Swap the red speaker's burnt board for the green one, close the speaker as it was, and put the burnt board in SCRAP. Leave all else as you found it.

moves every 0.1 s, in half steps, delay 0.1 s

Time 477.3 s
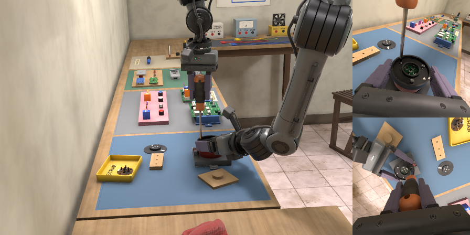C519 R513585542500600501409499542033e512481605 L520619543451531581586500551081e569527461

R500508500500612500500
R500508500500612500500
R500508500498612501500
R500508500498612501500
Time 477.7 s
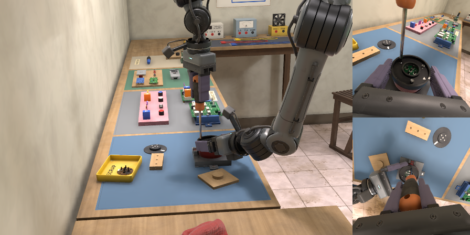C519 R513585541501600502471499596033e514487607 L520619543451531581586500551081e569527461

R500508500498612501500e508522510
R500508500500606500500e500500504
R500508500500566500500e498498501
R503508501498526501500e501502502
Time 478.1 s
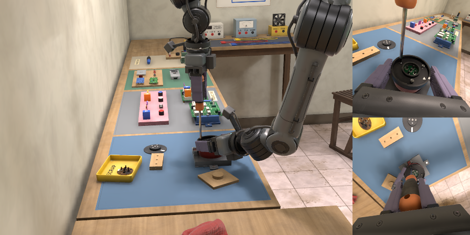C519 R512585541502600501545498589033e514489608 L520619543451531582586500551081e569527461

Re501504504
hold
R502508499500508500500
R502508499500544500500
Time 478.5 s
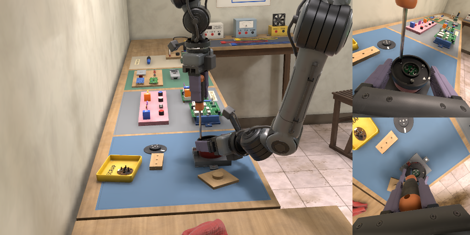C519 R512585542501600501550499587033e514489608 L520619543451531582586500551081e569527461

R500508500500584500500e504508505
R501508502498602501500e498498505
R503508501498604501500e500502506
R503508501500604500500e506514509
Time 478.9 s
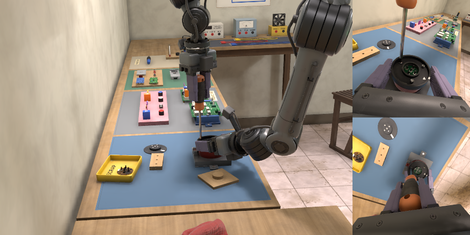C519 R512585542501600500590499544033e514489609 L520619543452531582586500551081e569527461

R502508499500598500500e504508505
R502508499498564501500e501504504
R502508499498526501500
hold
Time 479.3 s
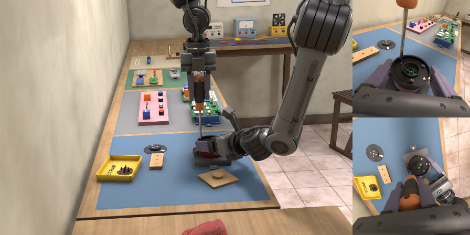C519 R513585542501600500600499491033e515490609 L520619543452531582586500551081e569527461

hold
R502504499
R502498499498502501500
R500492500
R500486500499494498500e489476500
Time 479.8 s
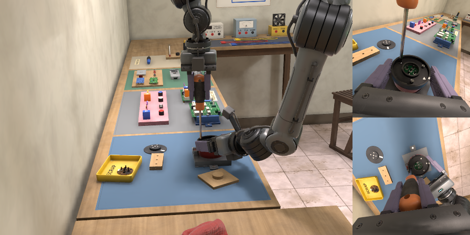C519 R513585542500600500600500491033e515490610 L520619543452531582586500551081e569527461

R501482497499456498500e483456489
R501484497500416500500e483454485
R505492496500396500500e489462483
R509496494500392500500e492466480
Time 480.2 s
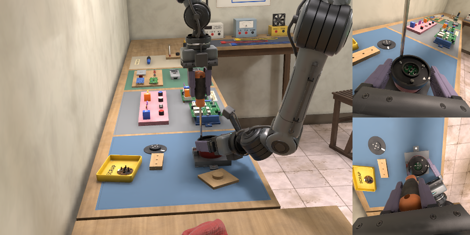C519 R513582541501600500594499533033e511481607 L520619543451531582586500551081e569527461

R509498494500394500500e495474481
R510500494500394500500e495478483
R514498492500392500500
R516498492500392500500
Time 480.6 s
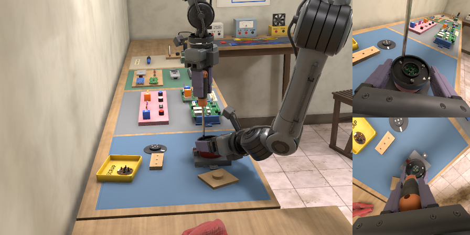C519 R516582540501600501531499595033e510475602 L520619543451531582586500551081e569527461

R516498492500392500500
R516498492499392498500
R516498492500392500500e500460468
R517498493500392500500e502470471
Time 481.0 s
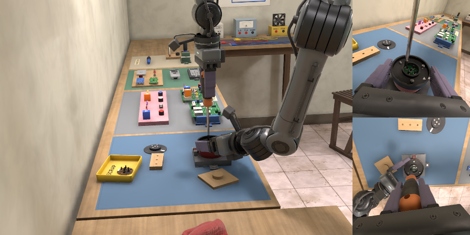C519 R519582538501600501461499592033e510468596 L520619543451531582586500551081e569527461

R517498493500394500500e502492489
R515500494500394500500e502506495
R514500492500392500500e502506495
R512498493500392500500e501504497
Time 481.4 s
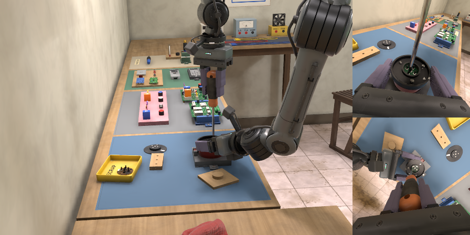C519 R522582537499600501406499535033e511467593 L520619543451531582586500551081e569527461

R511500496499392498500e501508502
R507502497499392498500e501502497
R502502499500392500500e500500500
R500502500500400500500e499508509
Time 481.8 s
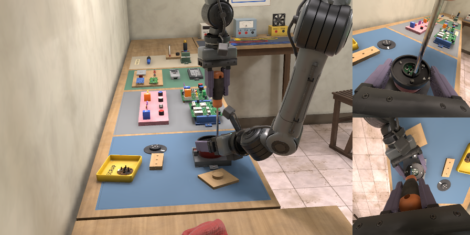C519 R525582536499600500411500455033e511468593 L520619543451531582586500551081e569527461

R500502500500438500500
hold
hold
R500500500500500500500
